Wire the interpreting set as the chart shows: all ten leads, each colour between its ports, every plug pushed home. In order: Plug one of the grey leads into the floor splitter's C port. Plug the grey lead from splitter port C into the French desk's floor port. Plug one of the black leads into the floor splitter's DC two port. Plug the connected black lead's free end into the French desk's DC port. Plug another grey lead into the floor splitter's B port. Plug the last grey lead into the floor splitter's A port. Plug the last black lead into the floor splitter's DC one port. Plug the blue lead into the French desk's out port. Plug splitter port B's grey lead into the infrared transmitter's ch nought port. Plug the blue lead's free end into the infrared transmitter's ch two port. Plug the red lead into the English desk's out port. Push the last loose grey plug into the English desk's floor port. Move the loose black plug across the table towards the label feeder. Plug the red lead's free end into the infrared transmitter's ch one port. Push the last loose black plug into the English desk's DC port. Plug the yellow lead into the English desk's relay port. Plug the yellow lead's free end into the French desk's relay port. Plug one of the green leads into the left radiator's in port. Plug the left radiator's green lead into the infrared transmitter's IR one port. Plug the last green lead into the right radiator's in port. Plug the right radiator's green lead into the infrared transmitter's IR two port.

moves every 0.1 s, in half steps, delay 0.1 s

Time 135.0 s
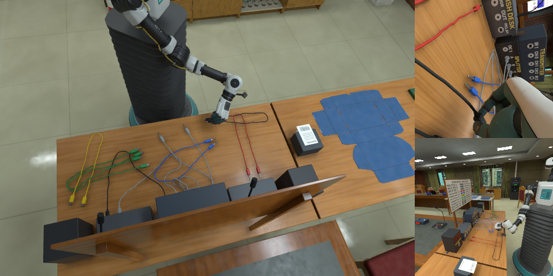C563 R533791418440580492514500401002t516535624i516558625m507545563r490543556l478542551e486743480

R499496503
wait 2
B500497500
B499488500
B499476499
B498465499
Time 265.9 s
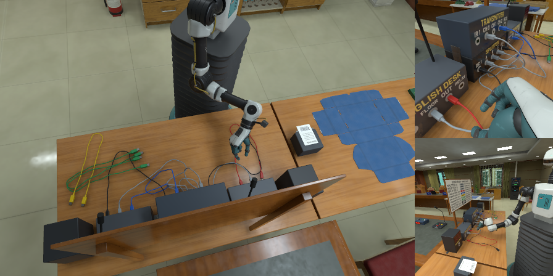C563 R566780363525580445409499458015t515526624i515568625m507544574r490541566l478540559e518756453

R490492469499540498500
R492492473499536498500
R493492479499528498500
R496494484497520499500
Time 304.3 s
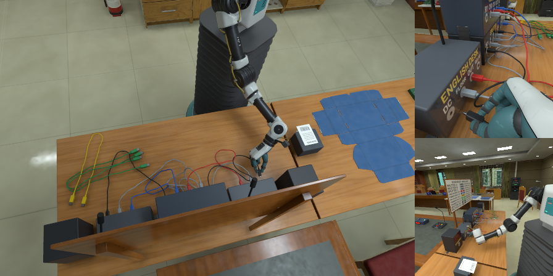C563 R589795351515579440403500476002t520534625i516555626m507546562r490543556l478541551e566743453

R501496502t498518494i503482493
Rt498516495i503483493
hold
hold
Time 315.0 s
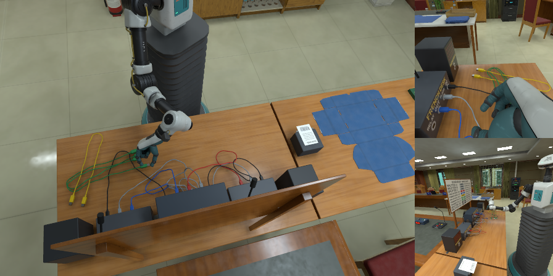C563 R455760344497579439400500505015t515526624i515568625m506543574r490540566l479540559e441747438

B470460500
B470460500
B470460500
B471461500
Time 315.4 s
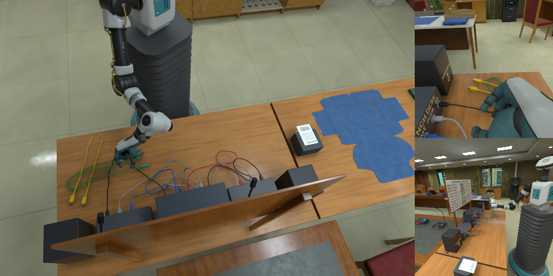C563 R432760341497579439400500505015t515526624i515568625m506543574r490540566l479540559e421747435

B471462500
B471462500
B473465500
B473465500
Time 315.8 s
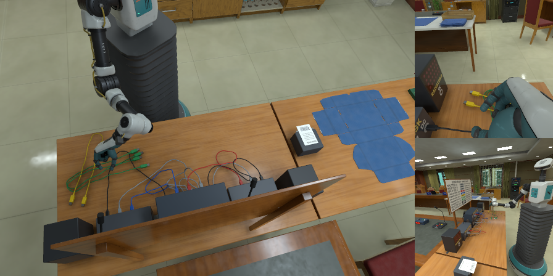C563 R415760339497579439400500505015t515526624i515568625m506543574r490540566l479540559e402747433

B475467501
B476468501
B477470500
B478472500
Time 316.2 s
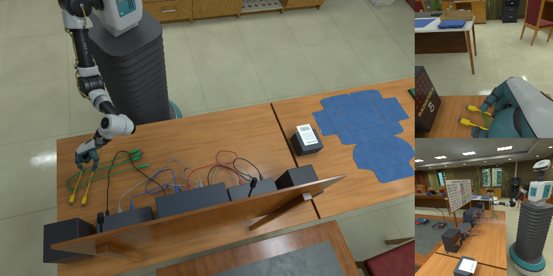C563 R397760336497579439400500505015t515526624i515568625m506543574r490540566l479540559e386747431

B480473500
B481475500
B483477500
B485480500
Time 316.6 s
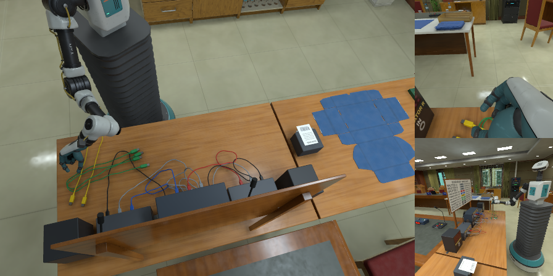C563 R385760335497579439400500505015t515526624i515568625m506543574r490540566l479540559e373747429

B487482500
B488484500
B489486500
B491488500
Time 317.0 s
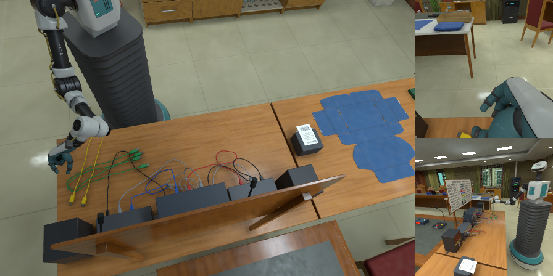C563 R376760334497579439400500505015t515526624i515568625m506543574r490540566l479540559e365747428

B493490500
B495493500
B496496500
hold
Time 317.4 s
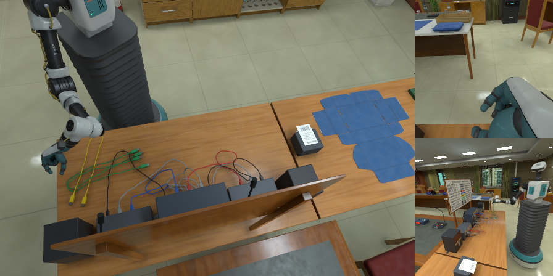C563 R372760333497579439400500505015t515526624i515568625m506543574r490540566l479540559e361747427

hold
hold
hold
hold
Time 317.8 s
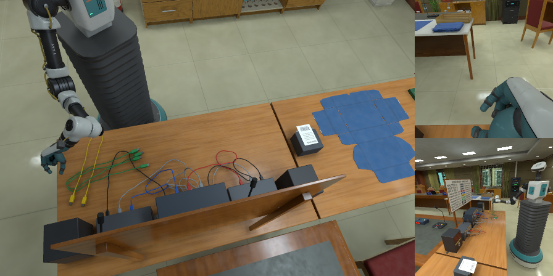C563 R372760333497579439400500505015t515526624i515568625m506543574r490540566l479540559e361747427

hold
hold
hold
R502518504
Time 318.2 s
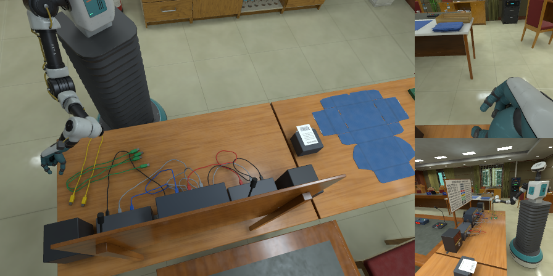C563 R372760333497579439400500505015t515526624i515568625m506543574r490540566l479540559e361747427

R505544504
R507576505
R509594504
R509602504
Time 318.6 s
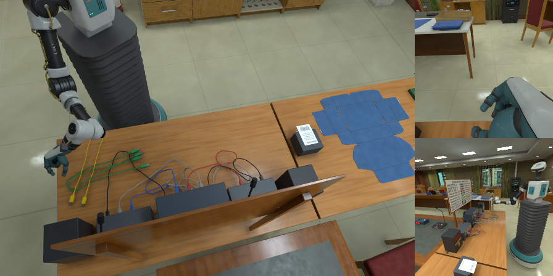C563 R372770333497579439400500505015t515526624i515568625m506543574r490540566l479540559e362749431

R510598506
R509578504
R507554505
R504524503
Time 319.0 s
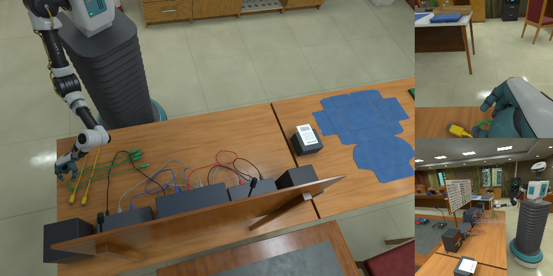C563 R374787334497579439400500505015t515526624i515568625m506543574r490540566l479540559e365750433

hold
hold
hold
R500506487500494500500
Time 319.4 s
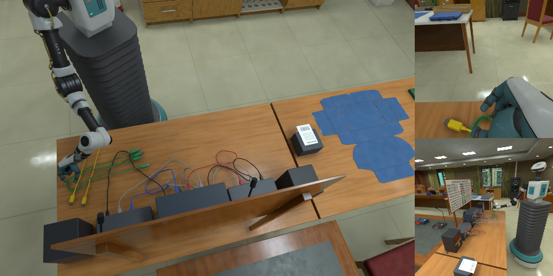C563 R374790334497579439400500505015t515526624i515568625m506543574r490540566l479540559e366750433

R498518467500484500500
R496532447500476500500
R494540439500470500500
R495544448500474500500
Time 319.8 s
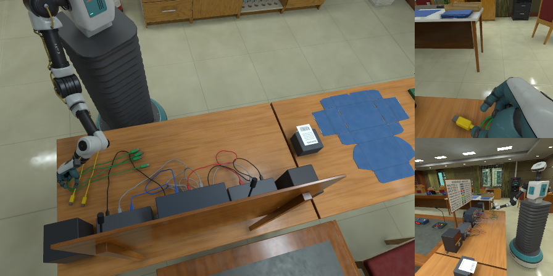C563 R374797324506579439401500489015t515526624i515568625m506543574r490540566l479540559e366748429

R496546463499482498500
R500542484499490498500
R500534496
R502518504
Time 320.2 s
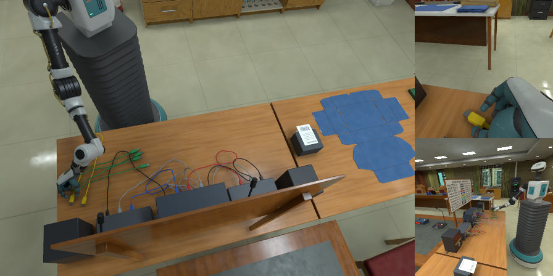C563 R374805320511579440401500483015t515526624i515568625m506543574r490540566l479540559e368745426

R500506504
hold
hold
Rt500504500i500497500
Rt499504500
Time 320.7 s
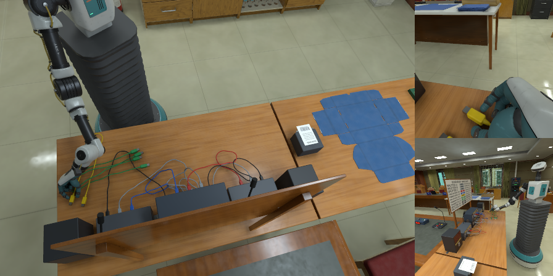C563 R374805320511579439401500483012t516528624i515567625m506543574r490540566l479540559e369745426

hold
Rt499504500i500497500
Ri500497500
Rt499504500i500496500
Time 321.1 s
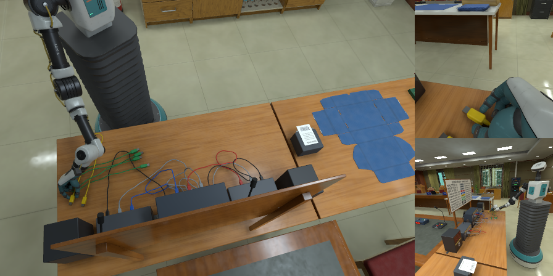C563 R374805320511579439401500483007t516531624i516564625m506543574r490540566l479540559e369745426

Rt499504500i500496500
Rt499504500i500496500
Rt499501500i499500500
Rt499505498i500496498
Rt500510497i502491497m500500497r500500497l500500498
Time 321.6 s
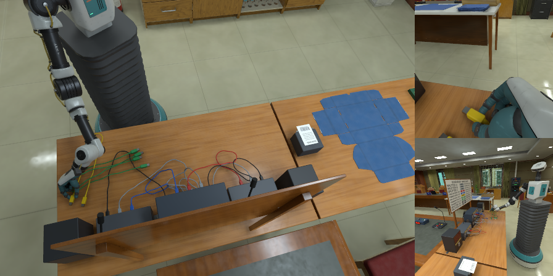C563 R374805320511579439401500483005t516532625i515562626m506543574r490540566l479540559e368745426

Rt500513495i502488496
Rt500512496m500500497r500500497l500500497
Rt500510497i501491497m500500497r500500497
Rt499505499i500495499m500500497r500500497l501501498
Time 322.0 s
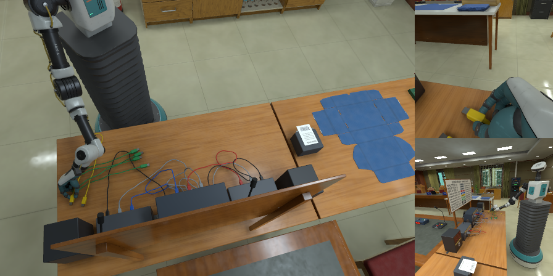C563 R374806320511579439401500483003t516534624i516561625m506544571r490540563l479540557e369745426

Rt499504499i500496499m500500497r500500497l500501498
Rm500500497r500501498l500500498
Rm500500497l500500498
R501484502t500508498i501492498r499501499
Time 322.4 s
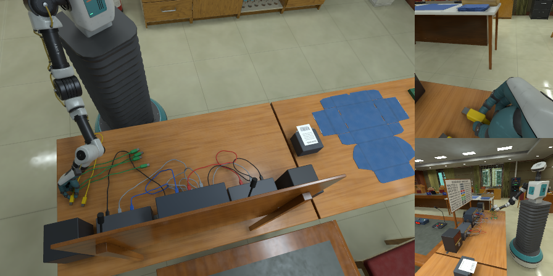C563 R374805320511579439401500483004t516534624i515561625m506544567r491541559l479540554e369745426

R501464502t500513496i502487496m500501498r499501499l500501499
R499438503m500501498r500501498l500501499
R498420508498500501500t501514495i502486495m500501498r500501498l500501498
R496412523497496499500t502514496r500501498
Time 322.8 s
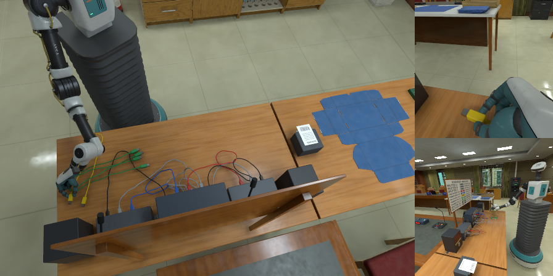C563 R374795321511579439401500483003t515535624i516561625m506545564r490542557l478541552e364747428

R495410541495492498500t503517494i503483494m500500499
R493412563492486498500t503521492i504479492r500501499
R490410578490482499500t503525490i504476490
R491410587489480497500t504527488i505473487
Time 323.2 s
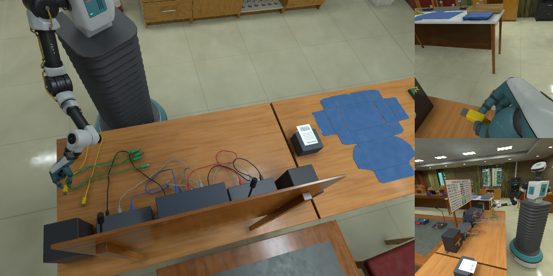C563 R373780330516576437403501475002t515535624i519560625m507545563r490543556l478542551e350751436

R494408590489478497500t505530486i503471485
R505408588489476497500i501471485
R519406585490470494500t508529487
R537410580492468493500
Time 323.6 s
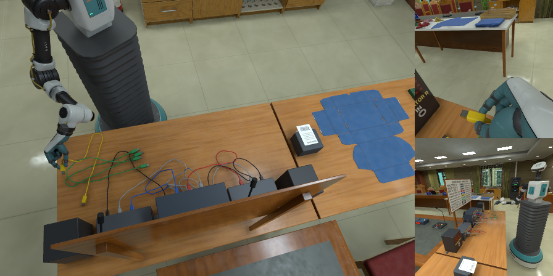C563 R374763347528571435408501461002t514535624i516560625m507545563r490543556l478542551e333751446

R553414571491464491500
R569418563491462491500
R583422555492458490500
R589428550492456490500
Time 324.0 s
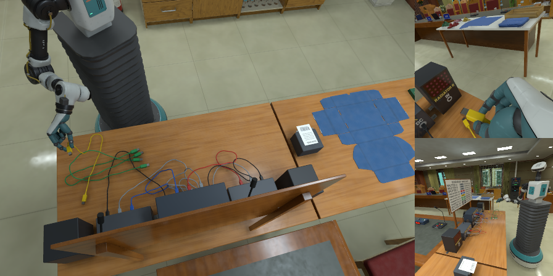C563 R386748359547566441421503439002t516535624i516560625m507545563r490543556l478542551e331753452

R593430545494456489500
R595430544494456489500
R595430544494456489500
R596432543492456490500t505528487i505473487
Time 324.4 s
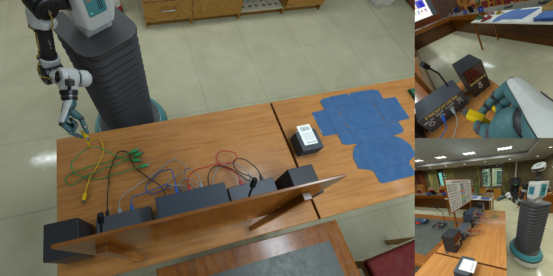C563 R403735368566560455441505419002t516535624i516560625m507545563r490543556l478542551e344757455

R596430543492456490500
R596430543495456491500m500500499
R595430544495456491500
R594432542495456491500t505529486i505471485
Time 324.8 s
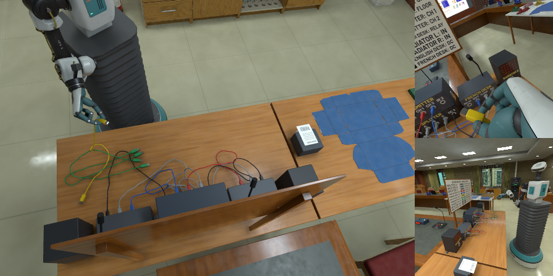C563 R422722377580554474466504406002t516535624i517560625m507545562r490543556l478542551e365758456

R595432544494456489500
R594432542494458489500i505471486
R591434541494460489500
R581442536495464491500
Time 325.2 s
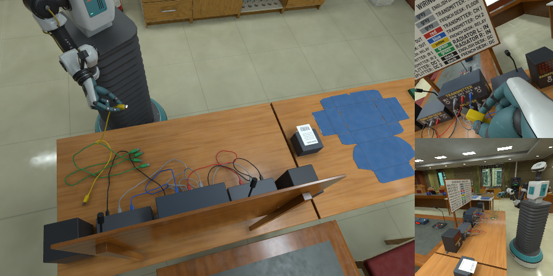C563 R441708386588548497496501400002t516536624i516560625m507545562r490543556l478542551e385754455

R561456528496472493500t504526489i505474488
R540470519498480496500
R520484512499490498500t504523491i505477490
Rt503515495i503484494r499501499l500501499
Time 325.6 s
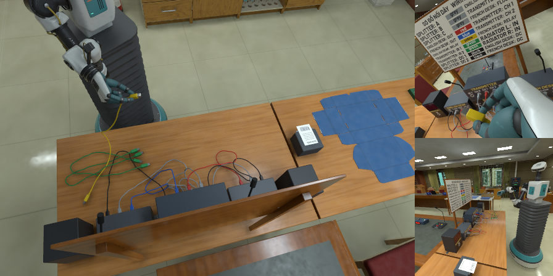C563 R449704389589546507508500400002t517535624i515560625m507545562r490543556l478542551e392751452

Rt503513496i502487496
hold
Rt502514495
hold
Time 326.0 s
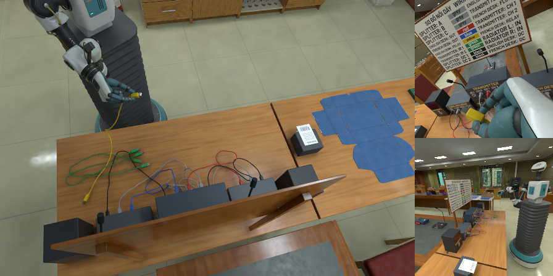C563 R448704389589545507507500400003t518535624i515561625m507545562r489544555l478543550e392751453

hold
R502498504t500513496i502486495l500499501
hold
hold
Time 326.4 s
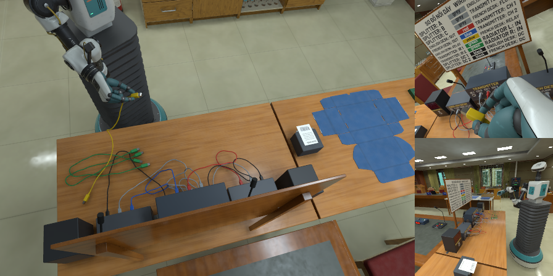C563 R449704389589545507507500400003t517535624i515561625m507545562r489544556l478542551e393751453

hold
hold
hold
B501501500
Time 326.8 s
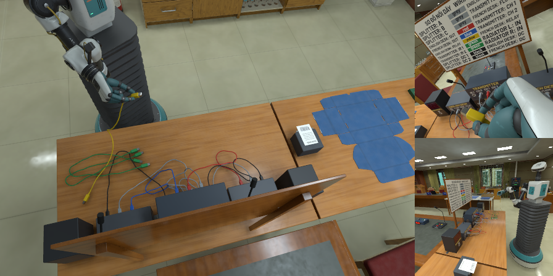C563 R449704390589545507507500400003t517535624i515560625m507545562r489544556l477542551e393751453

B505506502
B512515505
B520525508
B527534511
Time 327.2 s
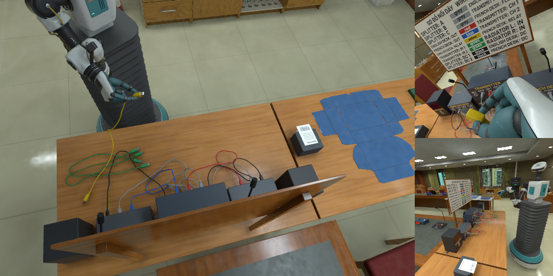C563 R458703392589545508509500400003t517535624i515560625m507545562r489544556l477542551e401750455

B533541514
B538547516
B541551517
B542554518
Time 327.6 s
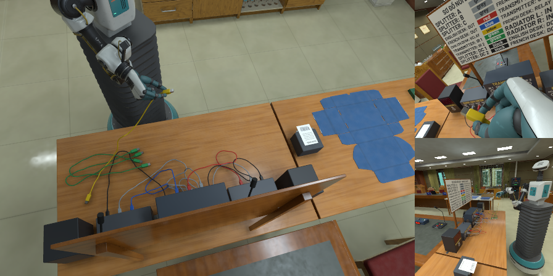C563 R490704397588545512514500401003t517535624i515560625m507545562r489544556l477542551e427750458

B543555518
B543554518
B542552517
B538548516
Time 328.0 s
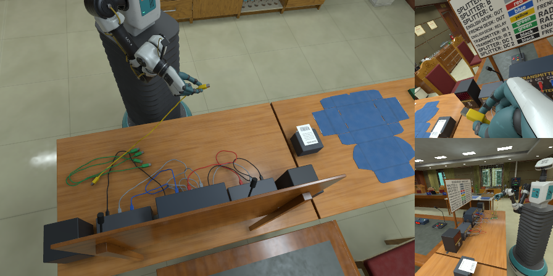C563 R519704405588546516518500402003t516535624i515560625m507545562r489544556l477542551e456750462

B535544514
B529536512
B522527509
B515519507
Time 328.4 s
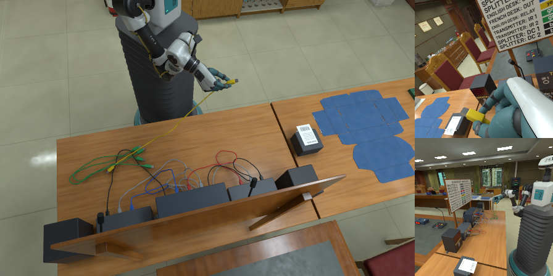C563 R544704412587546519522500402003t516535624i515560625m507545562r489544556l477542551e477751466

B508510503
hold
hold
hold
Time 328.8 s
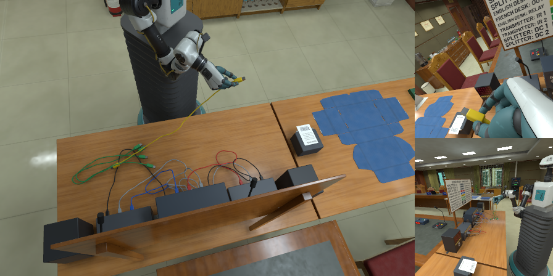C563 R545704413587545519522500402003t516535624i515560625m507545562r489544556l477542551e480751467

hold
hold
hold
hold
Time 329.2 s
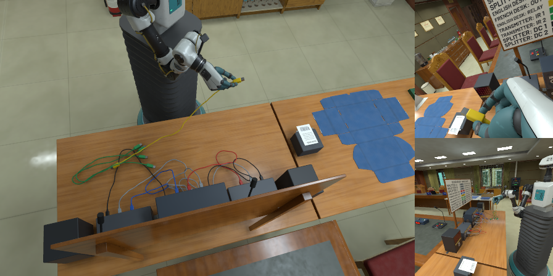C563 R545704413587545520522500402003t516535624i515560625m507545562r489544556l477542551e481750467

hold
hold
hold
hold
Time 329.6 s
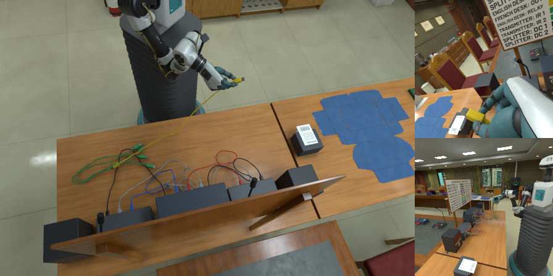C563 R545704412587545520522500402003t516535624i515560625m507545562r489544556l477542551e481751467

hold
B502502501
B509509503
B519520507
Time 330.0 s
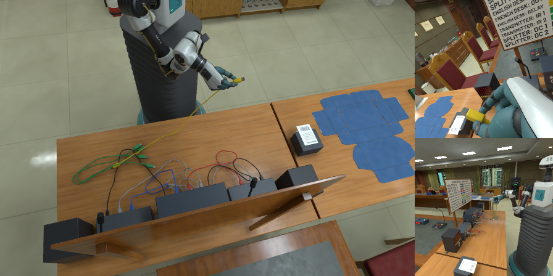C563 R546703413587545520522500402003t516535624i515560625m507545562r489544556l477542551e483750468

B529530511
B534535514
B534534513
B527528511
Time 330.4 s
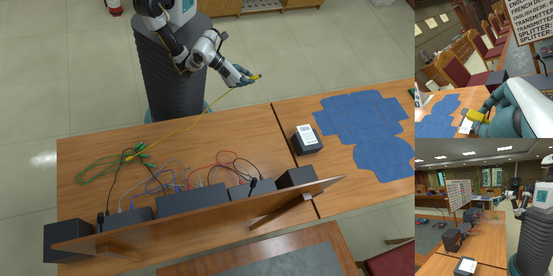C563 R571704419586546523526500403003t516535624i515560625m507545562r489544556l477542551e504750472

B516517506
hold
hold
hold
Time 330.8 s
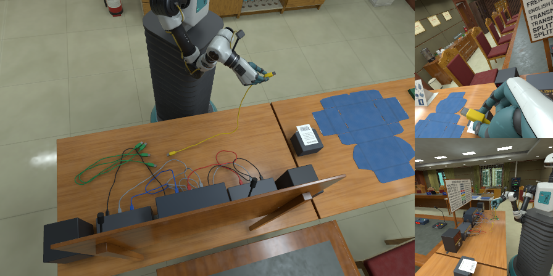C563 R575703421586545524526500404003t516535624i515560625m507545562r489544556l477542551e508751471

hold
hold
hold
hold
